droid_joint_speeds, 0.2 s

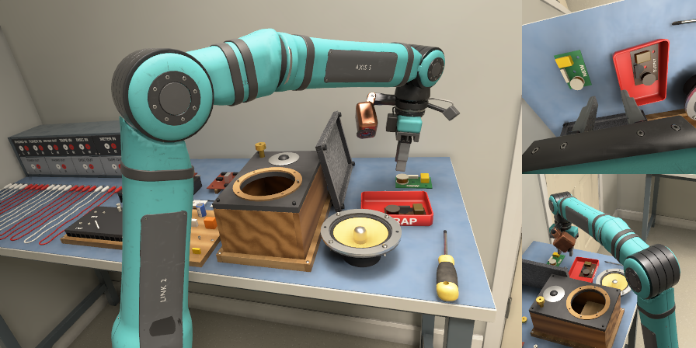R joints 40 11 91 6 83 -133, 602 -421 97, -1 14 -99, -100 -3 1, 42. Camera -232 -413 476, 84 36 -42, 33 -93 -15

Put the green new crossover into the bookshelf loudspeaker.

[-0.11, 0.24, -0.30, 0.01, 0.04, 0.17, 0.61]
